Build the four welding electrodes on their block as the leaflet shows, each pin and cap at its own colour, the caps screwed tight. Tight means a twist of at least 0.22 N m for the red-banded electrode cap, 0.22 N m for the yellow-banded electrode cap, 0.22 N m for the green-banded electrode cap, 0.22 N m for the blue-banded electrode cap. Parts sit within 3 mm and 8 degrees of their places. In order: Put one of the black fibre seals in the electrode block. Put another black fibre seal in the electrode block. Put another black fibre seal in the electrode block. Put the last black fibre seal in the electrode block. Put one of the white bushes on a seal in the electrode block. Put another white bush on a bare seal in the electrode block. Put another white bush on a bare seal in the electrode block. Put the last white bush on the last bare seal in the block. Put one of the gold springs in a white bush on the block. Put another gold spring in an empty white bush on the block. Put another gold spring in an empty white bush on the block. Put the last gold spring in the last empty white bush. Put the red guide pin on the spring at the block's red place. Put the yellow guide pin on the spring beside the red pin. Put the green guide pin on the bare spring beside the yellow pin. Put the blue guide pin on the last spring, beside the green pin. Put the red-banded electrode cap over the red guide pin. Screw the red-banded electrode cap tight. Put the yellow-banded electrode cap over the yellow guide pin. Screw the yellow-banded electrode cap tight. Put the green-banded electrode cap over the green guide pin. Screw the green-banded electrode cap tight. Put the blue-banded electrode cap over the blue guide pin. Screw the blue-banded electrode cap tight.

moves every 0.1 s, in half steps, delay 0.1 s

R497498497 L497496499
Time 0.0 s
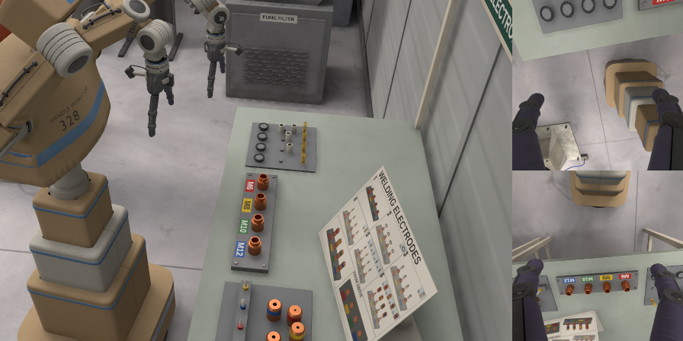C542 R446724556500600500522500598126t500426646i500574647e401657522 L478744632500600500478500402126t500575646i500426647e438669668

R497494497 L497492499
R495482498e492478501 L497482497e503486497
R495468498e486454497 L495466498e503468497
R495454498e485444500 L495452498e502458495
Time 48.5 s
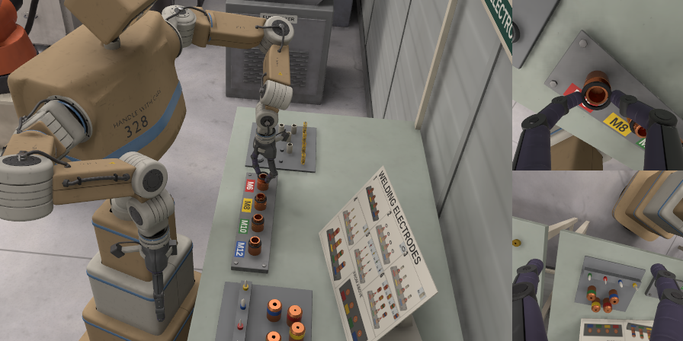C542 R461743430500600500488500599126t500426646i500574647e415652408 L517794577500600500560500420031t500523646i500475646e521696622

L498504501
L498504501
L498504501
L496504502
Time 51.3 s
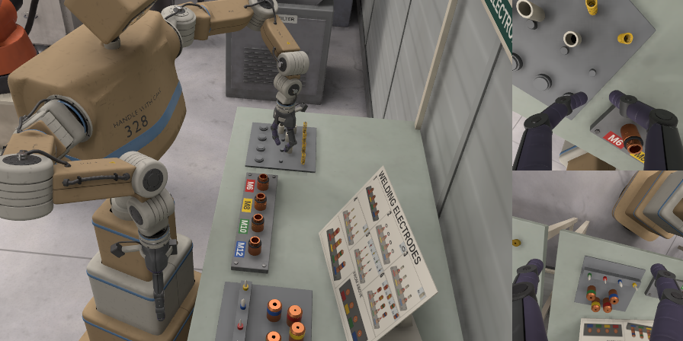C542 R461743430500600500488500599126t500426646i500574647e415652408 L534789612499600500561500420024t500521645i500481645e509689648

L524508551
L514508538e497496503
L507506521
L504504509
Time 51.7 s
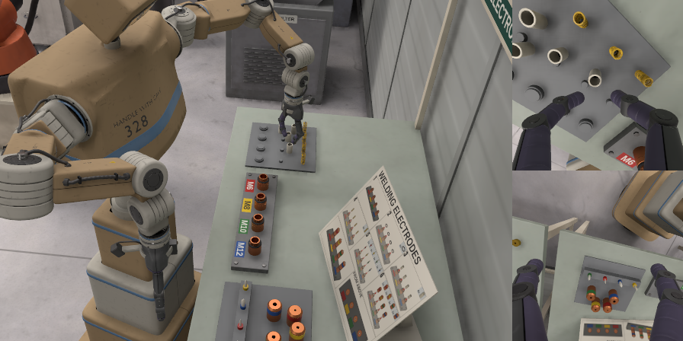C542 R461743430500600500488500599126t500426646i500574647e415652408 L540791624499600500560500420031t500524646i500476646e506689651

L500502504
hold
hold
hold
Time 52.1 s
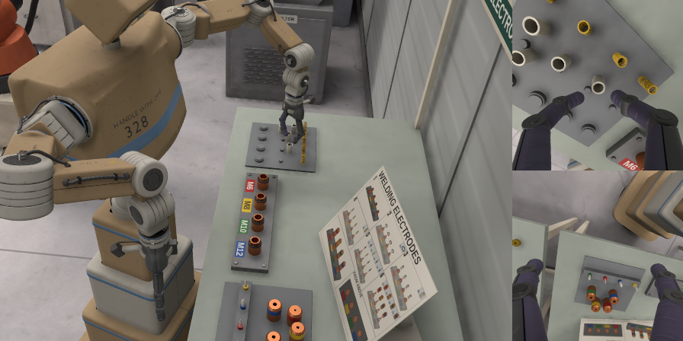C542 R461743430500600500488500599126t500426646i500574647e415653408 L541792626500600500560500420031t500524646i500476646e506689651

hold
hold
L497496497
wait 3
L497508499
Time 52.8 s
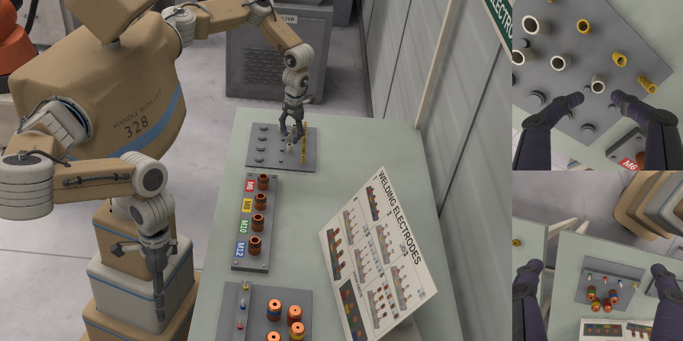C542 R461743430500600500488500599126t500426646i500574647e415653408 L541792626500600500560500420031t500524646i500476646e506689651

L499520498
L499528498
L497528499
L497520499
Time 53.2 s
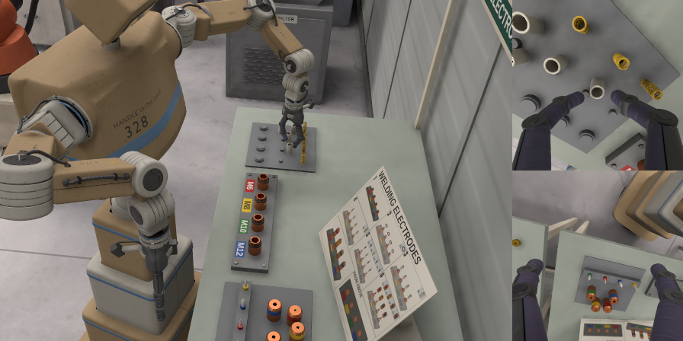C542 R461743430500600500488500599126t500426646i500574647e415653408 L541798625499600500560500420031t500524646i500476646e508691649

L497512499t500495500i500505500
L498506501i500510500
L498502501t500495500
L497500499t500495500i500504500
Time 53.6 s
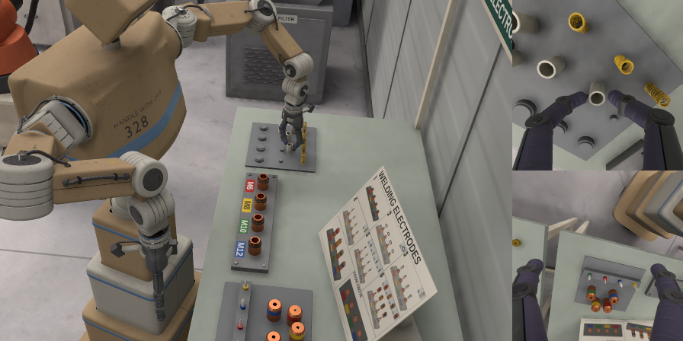C542 R461743430500600500488500599126t500426646i500574647e415653408 L541801625500600500560500420025t500521646i500479646e508693648

Lt500497500
Lt500497499i500504499
Lt500495498i500511496
Lt500493497i500514495
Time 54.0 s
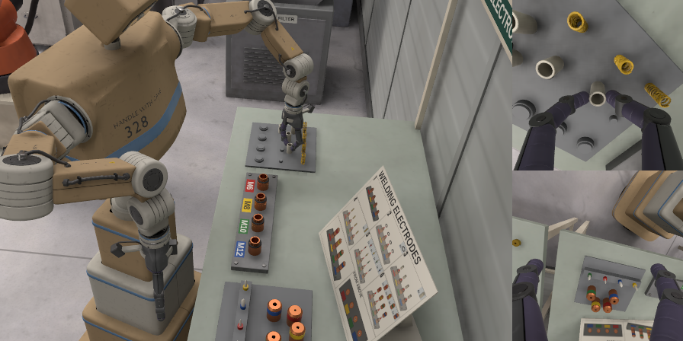C542 R461743430500600500488500599126t500426646i500574647e415653408 L541801625500600500560500420017t500517646i500484646e508693648

hold
Lt500491497
hold
L497494499
L497476499t500492497
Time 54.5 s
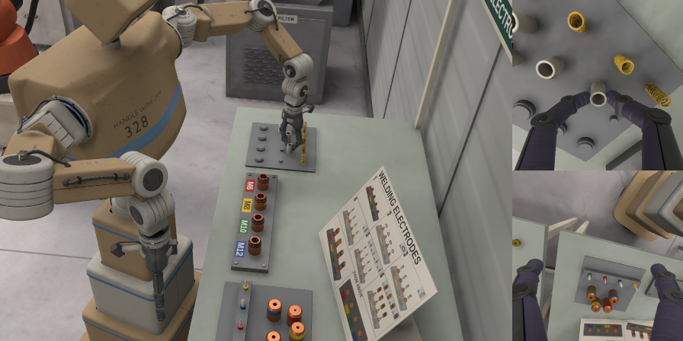C542 R461743430500600500488500599126t500426646i500574647e415653408 L541801625500600500560500420015t500517646i500486646e508693648

L496456491498500501500
L486448458497500503500
L478452424498500505500
L475464402496500506500
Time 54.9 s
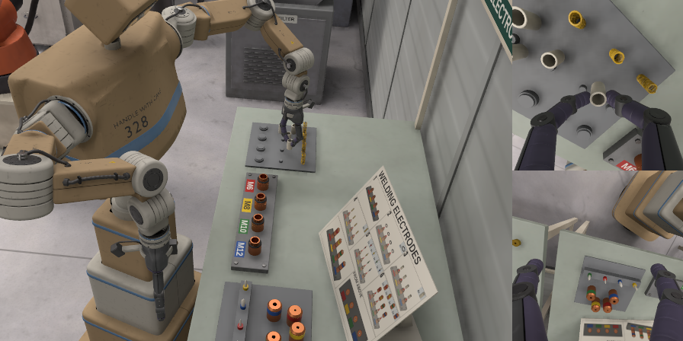C542 R461743430500600500488500599126t500426646i500574647e415653408 L540794622499600499561500420015t500517646i500486646e507690650

L473480396496500506500
L471486393496500506500e538502442
L471486393494500507500e540500435
L471486393494500507500
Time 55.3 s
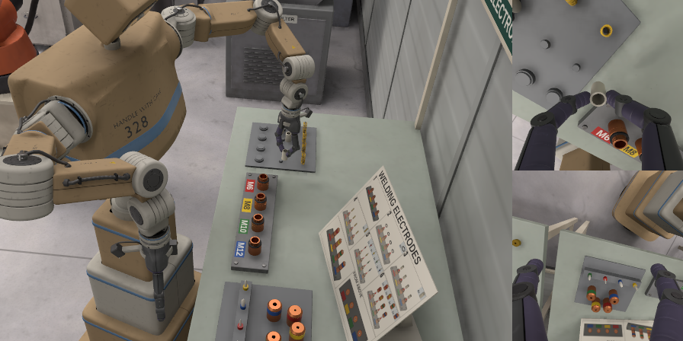C542 R461743430500600500488500599126t500426646i500574647e415652408 L535789599495600496561500420015t500517646i500486646e514690641

L471486393496500506500
L469486393496500506500
L470486395494500507500
L471486393494500507500
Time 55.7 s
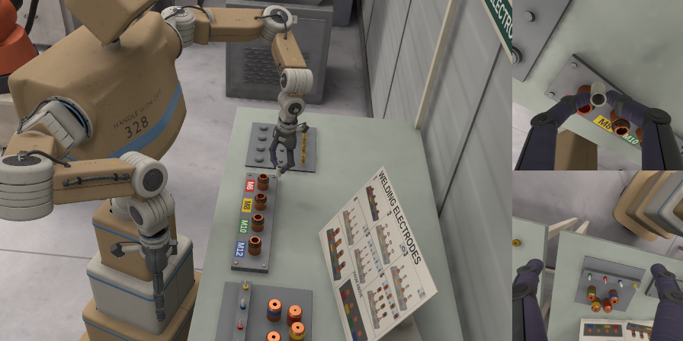C542 R461743430500600500488500599126t500426646i500574647e415652408 L529786576491599494561500420015t500517646i500486646e521691626

L474488394496500506500
L471488393493500505500
L473490396493500505500
L474490398495500504500
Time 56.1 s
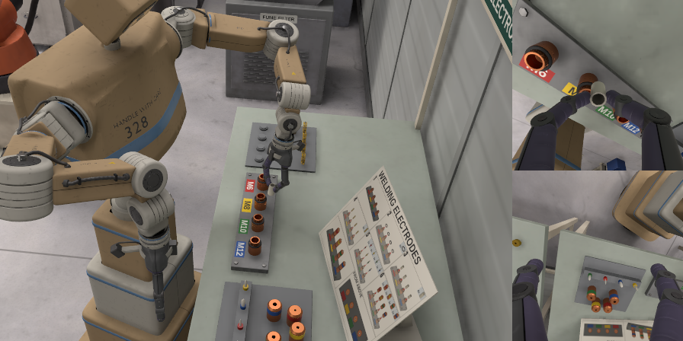C542 R461743430500600500488500599126t500426646i500574647e415652408 L524784555487599491561501420015t500517646i500486646e525693607

L471492397495500504500
L471492397493500505500
L473492396494500507500
L477496410495500504500
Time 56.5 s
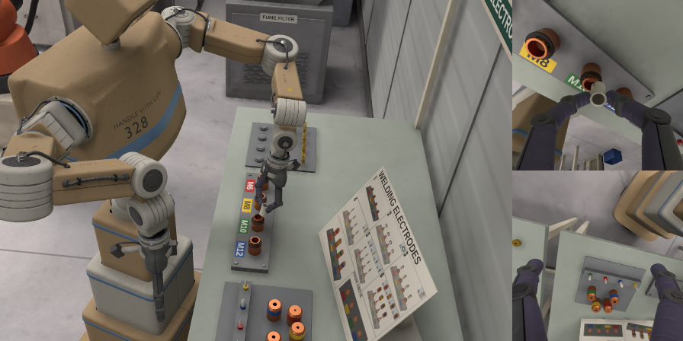C542 R461743429500600500488500599126t500426646i500574647e415652408 L518783529482597487560500420015t500517646i500486646e523695588

L482500434496498502500
L487504455
L493508473
L495510489
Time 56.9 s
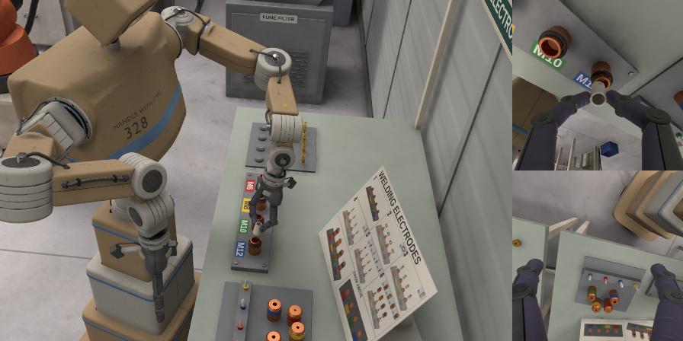C542 R461743429500600500488500599126t500426646i500574647e415652408 L514783513479597485561501421015t500517646i500486646e518696573

L497508499
hold
L497498503
hold
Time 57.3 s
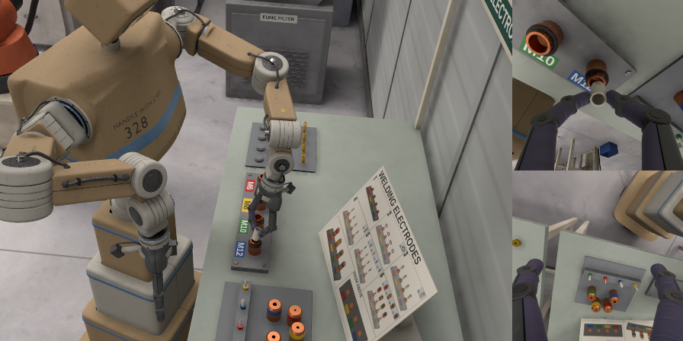C542 R461743430500600500488500599126t500426646i500574647e415652408 L513785511480597485561500421015t500517646i500486646e517697571

hold
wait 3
L499498507
hold
hold
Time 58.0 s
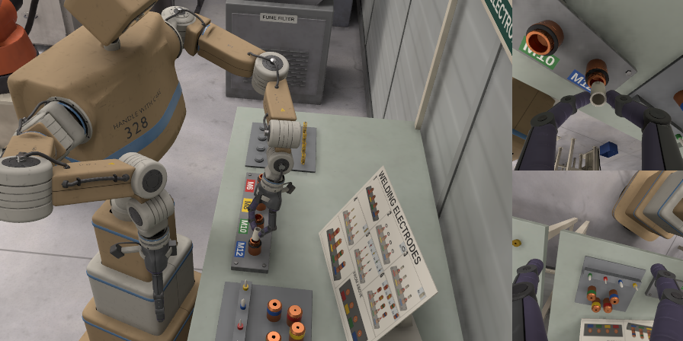C542 R461743429500600500488500599126t500426646i500574647e415652408 L513785511480597484561500421015t500517646i500486646e517697571

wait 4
L497498503
L495502504
L494506502
L497506503
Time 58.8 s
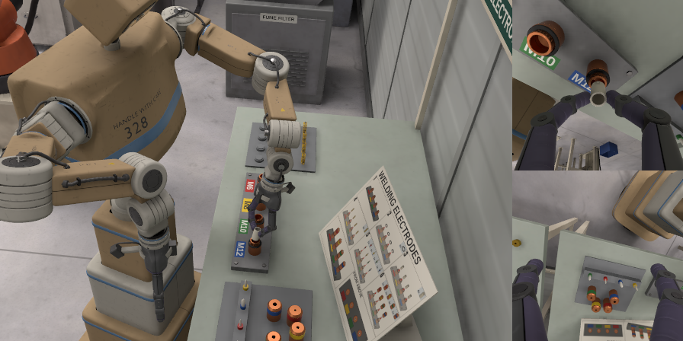C542 R461743429500600500488500599126t500426646i500574647e415652408 L513786511480597484561500421015t500517646i500486646e517697571

L499502503
L500502504
hold
L500500504501500497500
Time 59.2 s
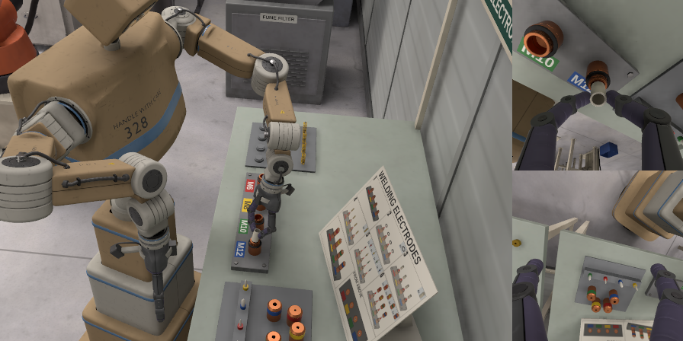C542 R461743429500600500488500599126t500426646i500574647e415652408 L513787511480597484561500421015t500517646i500486646e517698571

L499500503502500495500
L496500502505500491500
L494500501509500490500
L493500499512500486500
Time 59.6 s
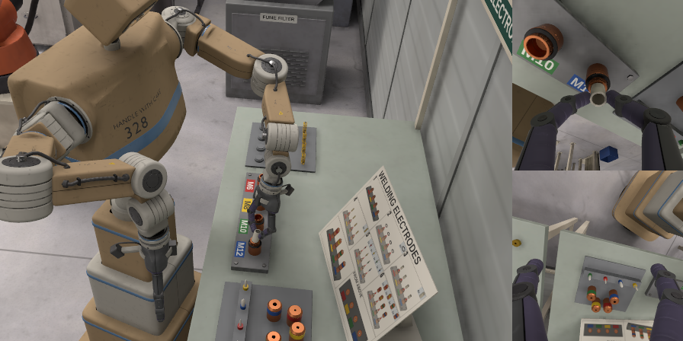C542 R461743430500600500488500599126t500426646i500574647e415652408 L513788511483598486561500421015t500517646i500486646e516698569

L490500498513500484500
L490502498514500481500
L491504499512500482500
L494504501508500488500
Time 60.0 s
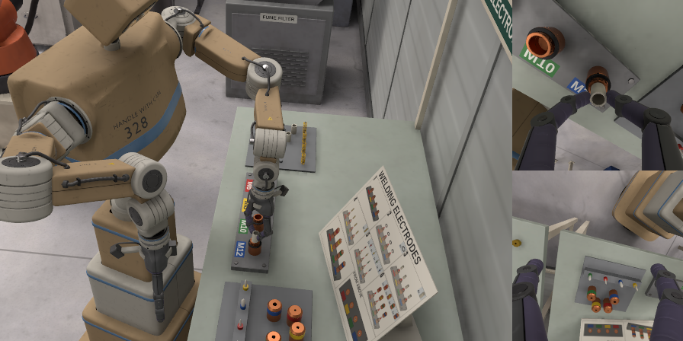C542 R461743429500600500488500599126t500426646i500574647e415652408 L512789510494600496561500421015t500517646i500486646e512697562

L494504502506492493500
L497504503503476497500
L499504503499466498500
L499502503500462500500
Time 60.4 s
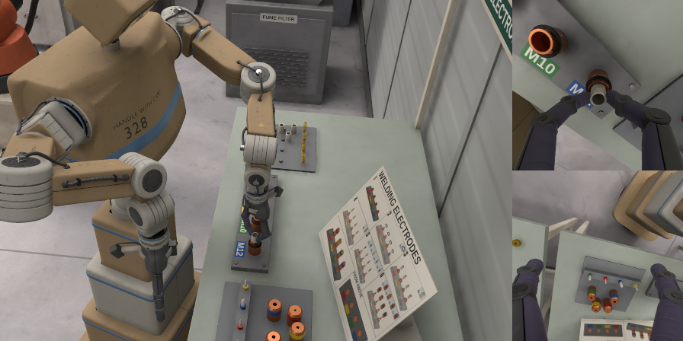C542 R461743429500600500488500599126t500426646i500574647e415652408 L511790510501600500567500426015t500517646i500486646e509698558

L497500503500460500500
L497500503500462500500
L499500503500462500500
L499498503500462500500
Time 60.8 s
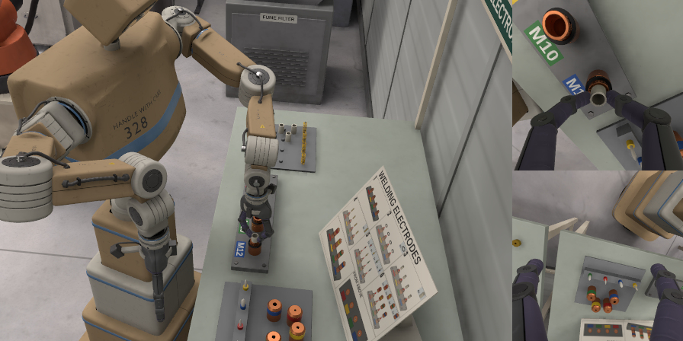C542 R461743430500600500488500599126t500426646i500574647e415652408 L511791510501600500584500445015t500517646i500486646e508700558

L497500503500462500500
L497504503500460500500
L499504503499470498500
hold
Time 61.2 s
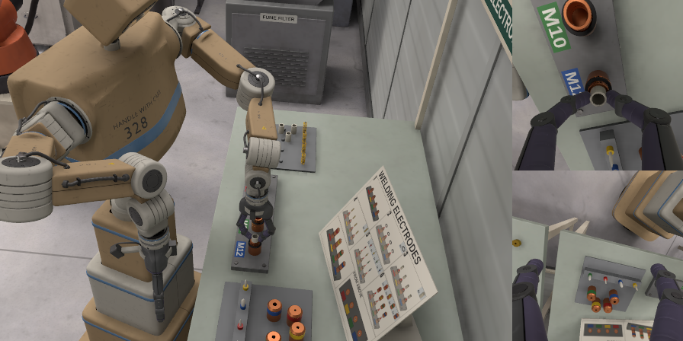C542 R461743429500600500488500599126t500426646i500574647e415652408 L511792510500600501597500476015t500517646i500485646e507702558

L498498505498496501500
hold
hold
Lt500496498i500506498
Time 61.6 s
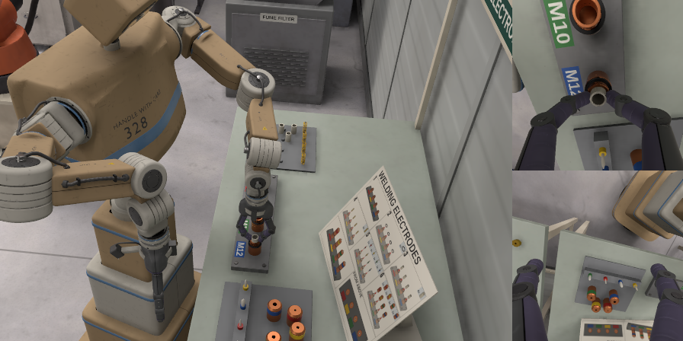C542 R461743429500600500488500599126t500426646i500574647e415652408 L511792510500600500598500482015t500517646i500485646e508703559

Lt500499500i500501500
Lt500502500i500498500
Lt500504500i500496500
Lt500504500i500496500
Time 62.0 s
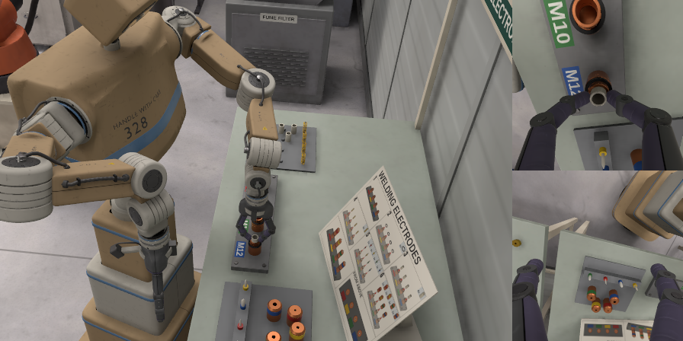C542 R461743429500600500488500599126t500426646i500574647e415652408 L511792510500600500598500482017t500518646i500484646e508703559

hold
Li500497500
Li500497500
L499486503t500503500i500496500e500486496
L499466503e507468495
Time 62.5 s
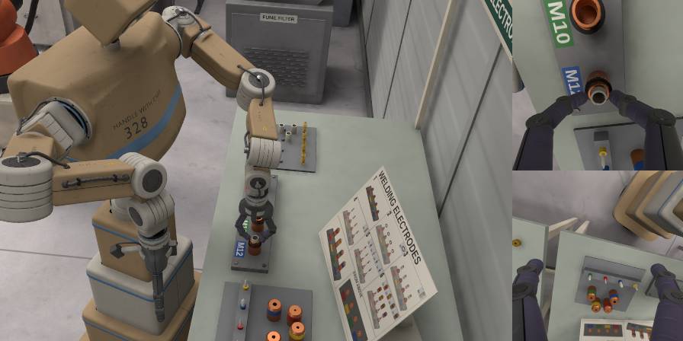C542 R461743429500600500488500599126t500426646i500574647e415652408 L511792510500600500598500482025t500522646i500480646e508703559

L503454523500504500500e525456518
L511452556500508500500e546446546
L517464586500508500500i500499500e553444569
L520484602501508502500e548458582
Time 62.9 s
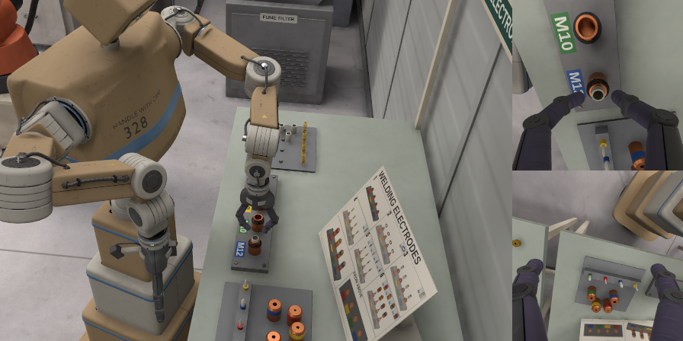C542 R461743429500600500488500599126t500426646i500574647e416652408 L512785512501600500598499480031t500524646i500477646e514694564

L520500607501510502500e540480587
L521504609501510502500
L521506609503510501500
L522504606503510501500
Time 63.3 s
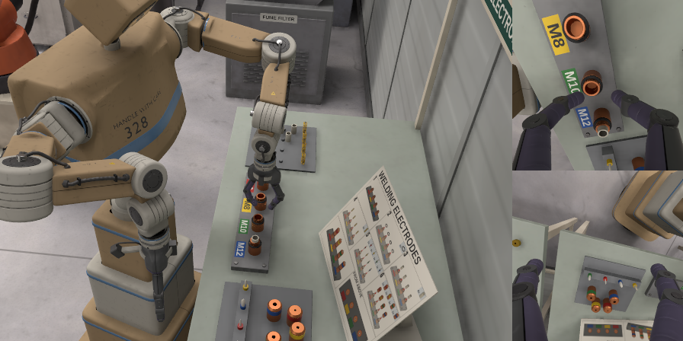C542 R461743430500600500488500599126t500426646i500574647e415653408 L517783537501600499596499472032t500525646i500476646e523688583

L523504605501510502500
L523504605500508500500
L522506606500508500500
L521506604501510502500
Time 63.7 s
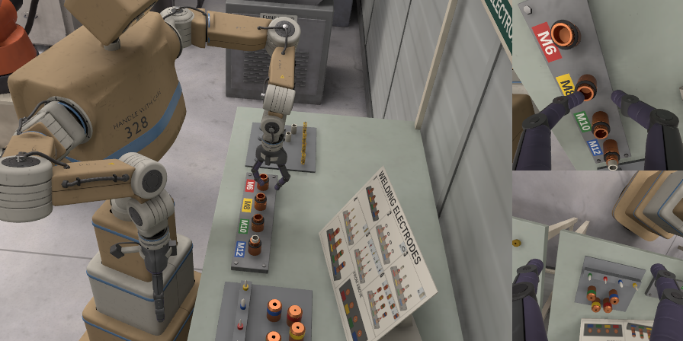C542 R461743430500600500488500599126t500426646i500574647e415653408 L523785559501600500594499466032t500525646i500476646e525687605

L522506606500510500500
L521504604500510500500
L522504602502510499500
L521506604502508499500
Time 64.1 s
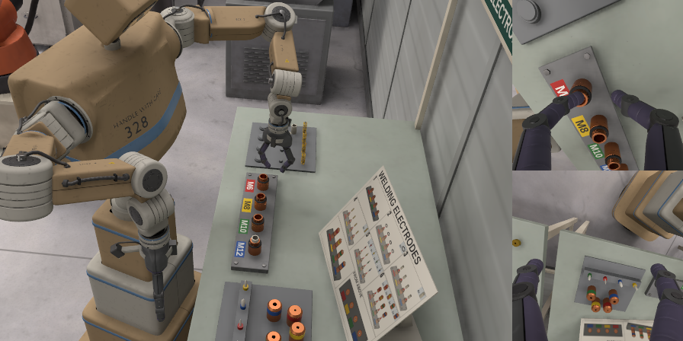C542 R461743430500600500488500599126t500426646i500574647e415653408 L527786582500600499591500459032t500525646i500476646e521686626

L520504602500508500500
L522504606500510500500
L523504603500510500500
L522504602502510499500
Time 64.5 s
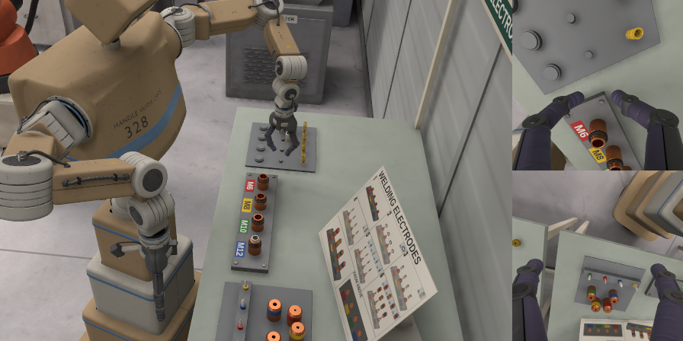C542 R461743430500600500488500599126t500426646i500574647e415653408 L532788604500600499588500452032t500525646i500476646e513686644

L521504600502510499500
L521504604502510499500
L517504595500508500500
L515504576500506500500
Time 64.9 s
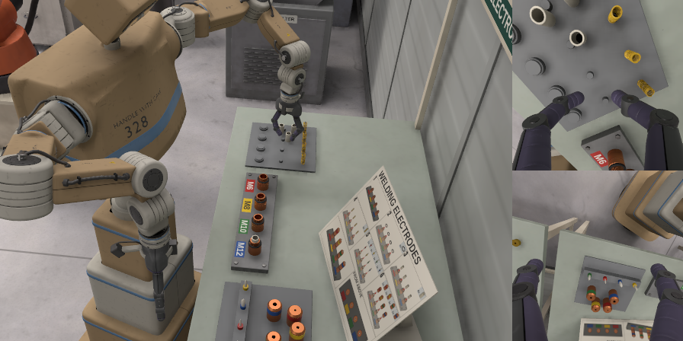C542 R461743430500600500488500599126t500426646i500574647e415653408 L537789627500600500584500446032t500525646i500476646e504686654

L512506558501506497500
L506506539
L503506523502500499500
L500504511
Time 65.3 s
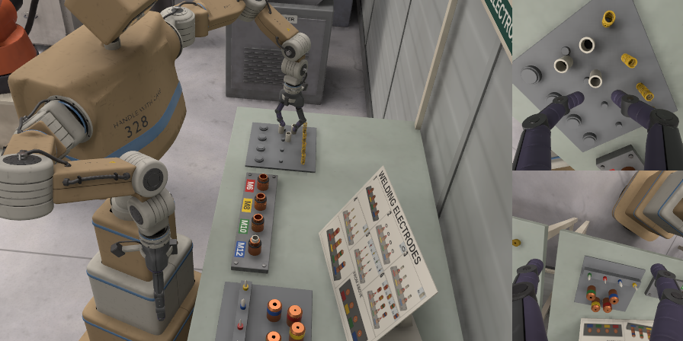C542 R461743430500600500488500599126t500426646i500574647e415653408 L540791640500600500582500443032t500525646i500476646e501686657

hold
hold
L497498499
hold
hold
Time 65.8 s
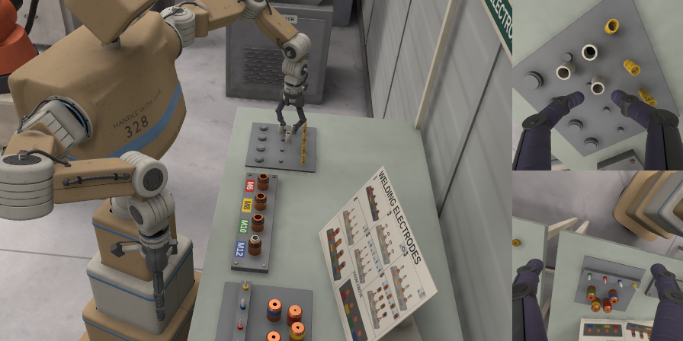C542 R461743430500600500488500599126t500426646i500574647e415653408 L541792642500600500582500443032t500525646i500476646e501687656

hold
hold
L496496495
hold
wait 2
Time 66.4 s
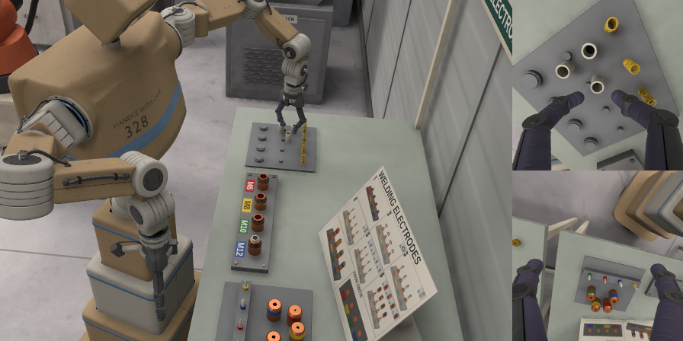C542 R461743430500600500488500599126t500426646i500574647e415653408 L541792641500600500582500443032t500525646i500476646e501687656

L497508499
L497520499
L497526499
L497526499
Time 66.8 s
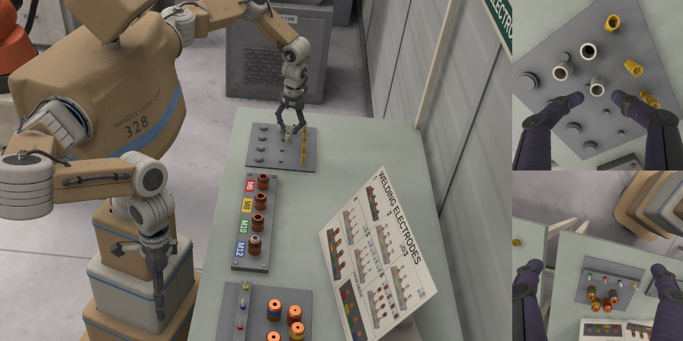C542 R461743430500600500488500599126t500426646i500574647e415653408 L541796641500600500582500443032t500525646i500476646e502688655

L497520499
L497512499t500494500i500506500
L497508499t500498500i500502500
Lt500495499i500507498
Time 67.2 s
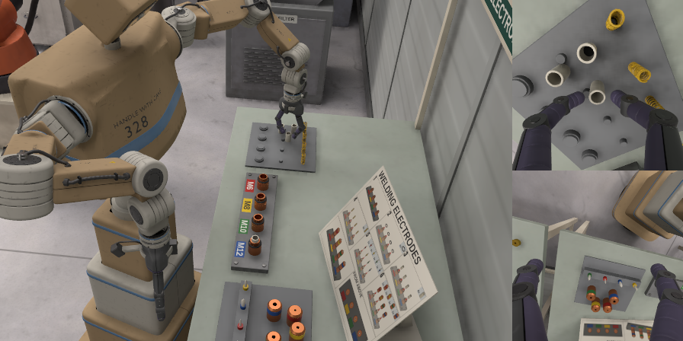C542 R461743430500600500488500599126t500426646i500574647e415653408 L541800641500600500582500443027t500522646i500478647e504690653

Lt500495500i500505500
Lt500496500
Lt500496501
Lt500499500i500499500
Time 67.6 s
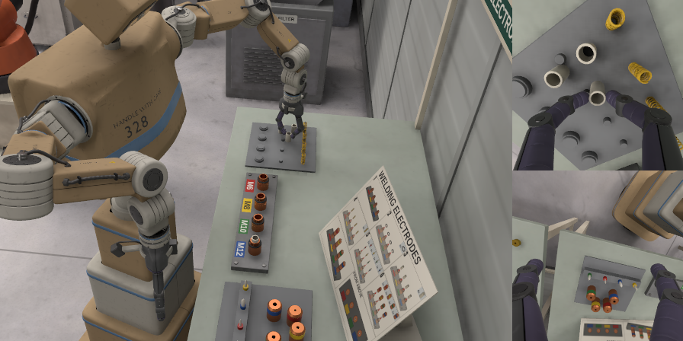C542 R461743430500600500488500599126t500426646i500574647e415653408 L541801641500600500582500443018t500518646i500483646e504691653

Lt500497499i500505498
Lt500494497i500510496
Lt500492497i500513495
hold
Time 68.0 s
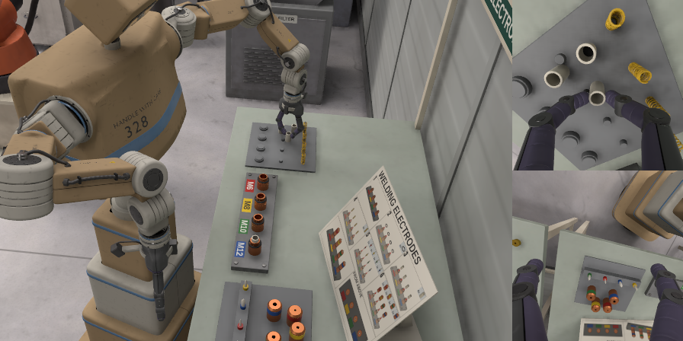C542 R461743430500600500488500599126t500426646i500574647e415653408 L541801641500600500582500443016t500516646i500483646e504691653

L497494499t500492497
L497478499
L494460492498500501500
L488448462496500502500
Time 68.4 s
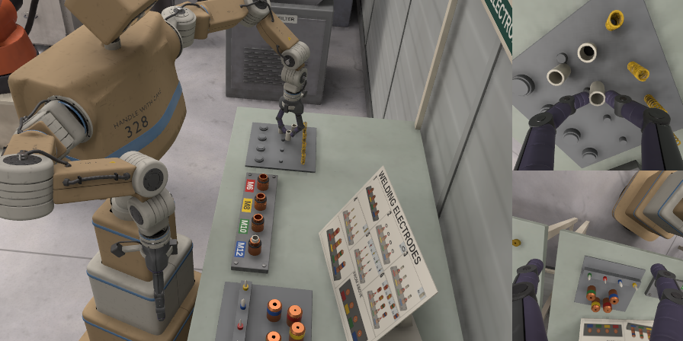C542 R461743430500600500488500599126t500426646i500574647e415653408 L541798641500600500582500443015t500516645i500484646e504690654

L482450432494500502500
L477462410495500504500
L475476402496500506500
L474484398493500505500e535496465
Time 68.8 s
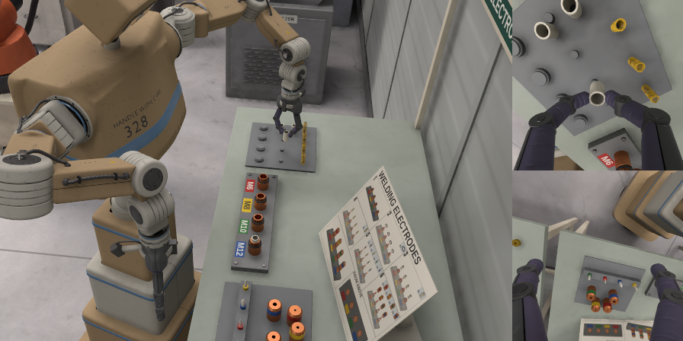C542 R461743430500600500488500599126t500426646i500574647e415653408 L537790628499600497582499443015t500516645i500484646e503687655

L474486398493500505500
L474484400493500505500
L472484399493500505500
L472484399493500505500
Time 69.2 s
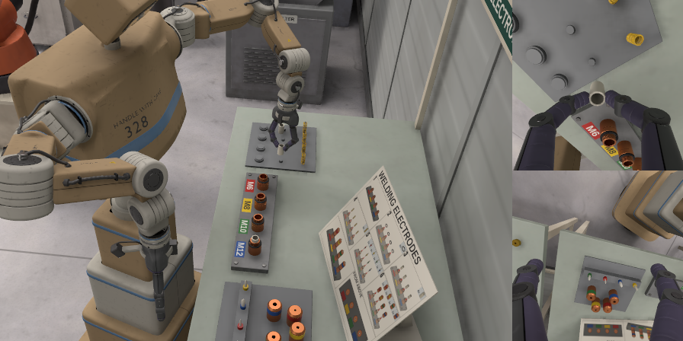C542 R461743430500600500488500599126t500426646i500574647e415652408 L532787604495600492582500443015t500516645i500484646e510686647

L473486401493500505500
L474486400493500505500
L474488400493500503500
L472490399493500503500e529504431
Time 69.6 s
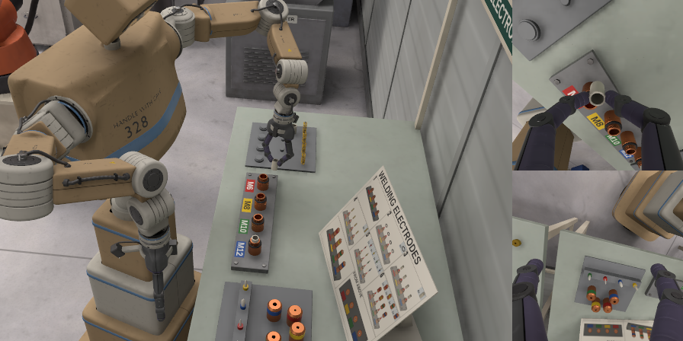C542 R461743430500600500488500599126t500426646i500574647e415652408 L527784584492599489582500443015t500516645i500484646e517687636

L473490401493500505500e527504425
L474490400493500505500e523506423
L474492400493500505500e518510425
L474492400493500503500e514510420
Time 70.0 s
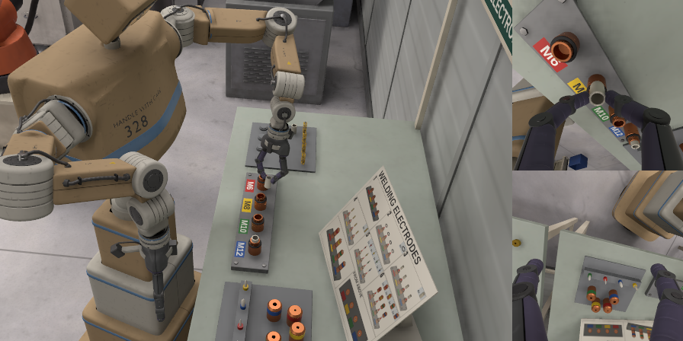C542 R461743430500600500488500599126t500426646i500574647e416652408 L521783559488598484582501443015t500516645i500484646e523689620

L474494404493500503500
L477496416493500503500
L481500434494500502500
L488506457
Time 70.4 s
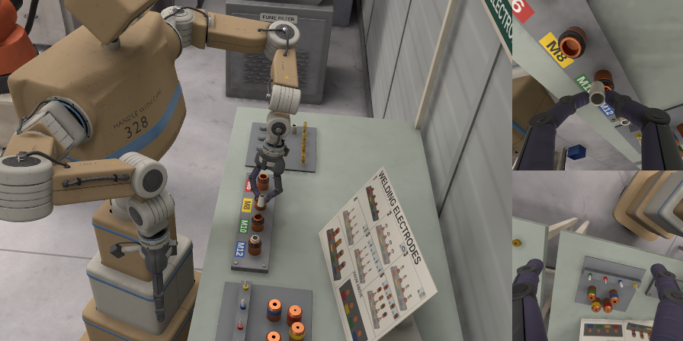C542 R461743429500600500488500599126t500426646i500574647e415652408 L516782539486597480582500443015t500516645i500484646e525691604

L492510475
L495508489
L497506499
L499502503
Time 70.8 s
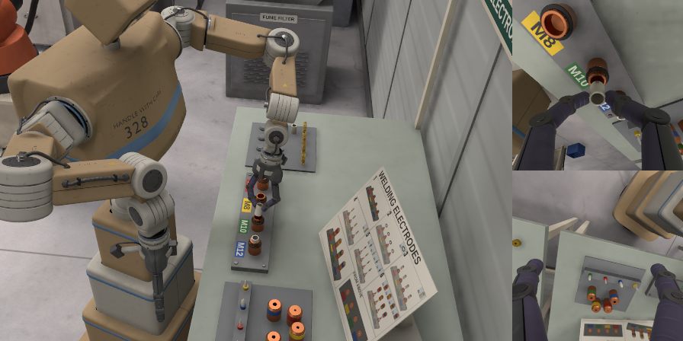C542 R461743429500600500488500599126t500426646i500574647e415652408 L515784534485597479582500443015t500516645i500484646e525693597

hold
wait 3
L498498505
hold
L498498505
